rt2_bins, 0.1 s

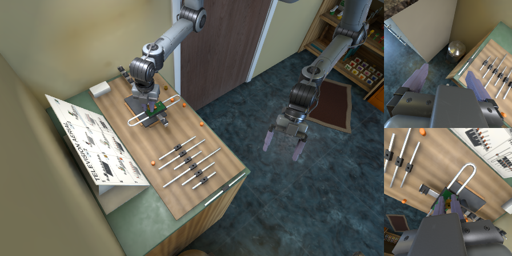R 423 -233 159, 1 0 -100, 37 -93 1, 17. L 372 297 207, 63 11 -76, 17 -98 0, 94. Base. Camera 881 197 967, -48 -24 -84, -50 87 4

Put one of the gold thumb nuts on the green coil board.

0 128 128 125 128 128 128 255 128 128 128 128 128 128 0 128 128 128
